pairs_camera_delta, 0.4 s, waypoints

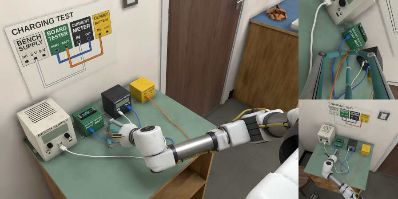R -160 129 1025, -57 2 82, 45 -83 33, 6, tips 0 -11 199, 5 3 198, -9 7 200. Camera 1593, -1 -77 -64

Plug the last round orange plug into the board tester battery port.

position x=-26 y=-17 z=+19 rotation rx=+1.0 ry=+2.4 rz=+2.6 grip=-6 thumb thumb_x=+0 thumb_y=+2 thumb_z=-1 index index_x=+0 index_y=+0 index_z=+0 middle middle_x=+4 middle_y=-4 middle_z=-2
